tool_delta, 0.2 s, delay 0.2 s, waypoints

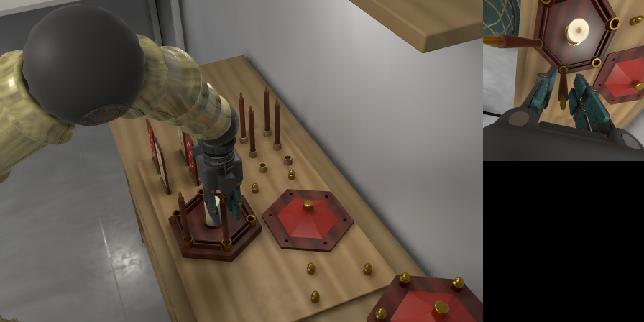R -79 817 800, -1 100 -1, 93 1 37, 32. Base. Camera 974, -3 65 76, 100 5 0

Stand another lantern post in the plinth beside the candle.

R503501427499500501500 B500500500
